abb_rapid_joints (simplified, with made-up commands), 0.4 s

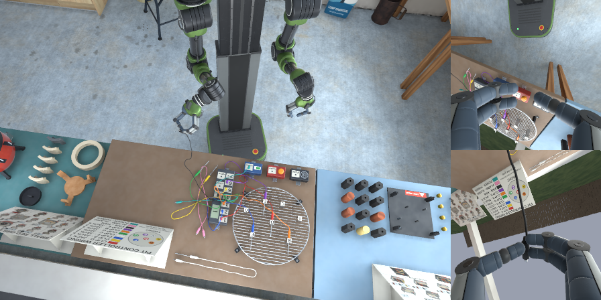R joints -12 -18 142 -69 -96 -36, 449 -338 1274, 83 -47 -30, 54 82 20, 2, tips 0 -10 127, 12 8 130, -12 10 131. L joints 1 -21 140 -24 -107 -102, 336 225 1103, 12 -30 -95, 10 95 -29, 22, tips 0 20 130, 12 -19 131, -12 -19 130. Torso joints 824. Base. Camera 1054 -226 2389, -41 5 -91, 13 99 0
T_ROB_R: MoveAbsJ [-11.6,-18.1,141.7,-68.8,-96.2,-35.8], v10, fine, tool0;
T_ROB_R: g_MoveTo 1.5;
T_ROB_R: Set_thumb [0.0,-9.7,126.8];
T_ROB_R: Set_index [11.5,8.2,130.3];
T_ROB_R: Set_middle [-11.5,9.7,131.1];
T_ROB_L: MoveAbsJ [1.0,-20.6,139.6,-23.5,-107.4,-102.3], v10, fine, tool0;
T_ROB_L: g_MoveTo 22.4;
T_ROB_L: Set_thumb [0.0,20.1,129.5];
T_ROB_L: Set_index [11.5,-19.4,130.5];
T_ROB_L: Set_middle [-11.5,-19.5,130.4];
Set_torso [823.5];
Set_base [0.0,0.0,0.0];

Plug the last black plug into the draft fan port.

T_ROB_R: MoveAbsJ [-29.2,-16.2,141.4,-77.8,-82.4,-55.2], v300, fine, tool0;
T_ROB_R: g_MoveTo 0.0;
T_ROB_R: Set_thumb [0.0,-0.9,121.7];
T_ROB_R: Set_index [11.5,-0.3,124.9];
T_ROB_R: Set_middle [-11.5,-0.9,125.3];
T_ROB_L: MoveAbsJ [1.1,-20.5,139.6,-23.5,-107.4,-102.3], v10, fine, tool0;
T_ROB_L: g_MoveTo 22.6;
T_ROB_L: Set_thumb [0.0,20.1,129.6];
T_ROB_L: Set_index [11.5,-19.1,130.4];
T_ROB_L: Set_middle [-11.5,-20.1,130.5];
Set_base [0.0,0.1,0.0];
